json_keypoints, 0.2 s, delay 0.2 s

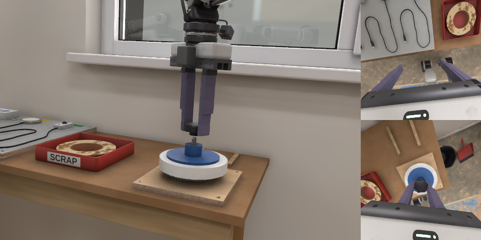R 465 -317 118, 0 0 -100, -49 -87 0, 41. L 341 185 181, 0 0 -100, 0 -100 0, 128. Base. Camera -161 -528 253, 92 36 -18, 37 -93 6
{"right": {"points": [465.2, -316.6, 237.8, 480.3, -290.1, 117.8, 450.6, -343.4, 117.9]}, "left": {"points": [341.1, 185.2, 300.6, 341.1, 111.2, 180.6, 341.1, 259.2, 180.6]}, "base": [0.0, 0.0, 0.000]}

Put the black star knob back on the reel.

{"right": {"points": [465.2, -316.5, 228.1, 470.6, -307.5, 108.1, 460.3, -325.9, 108.2]}, "left": {"points": [341.0, 185.1, 300.7, 341.1, 111.2, 180.6, 341.2, 259.2, 180.7]}}
